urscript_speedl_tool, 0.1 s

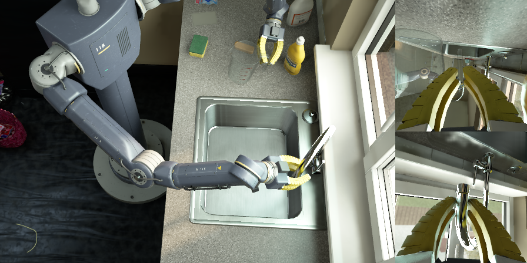R 323 1295 479, 81 55 19, -23 1 97, 21. L 269 1446 1002, -16 38 -91, 97 22 -8, 6. Camera 2457, -1 90 44, 100 1 0

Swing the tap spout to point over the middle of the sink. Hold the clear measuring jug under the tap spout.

speedl(in_tool([0.043, 0.156, -0.069, -0.08, 0.16, -0.07]), a=5) # right
rq_move(212) # right
speedl(in_tool([-0.094, -0.002, 0.066, -0.12, -0.11, -0.01]), a=5) # left
rq_move(254) # left
